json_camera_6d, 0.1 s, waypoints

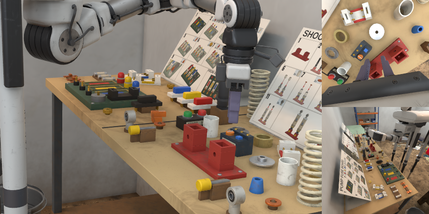R 160 18 1188, -5 96 28, -8 27 -96, 32. Base. Camera 1208, 6 -96 -28
{"arm": {"position": [0.160, 0.018, 1.188], "rotation": [0.996, 0.068, -0.064, -0.081, 0.272, -0.959], "gripper": 0.032}, "base": [0.000, 0.000, 0.000]}

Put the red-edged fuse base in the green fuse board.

{"arm": {"position": [0.219, 0.024, 1.197], "rotation": [0.811, -0.124, 0.571, 0.583, 0.257, -0.771], "gripper": 0.050}, "base": [0.000, 0.000, 0.000]}
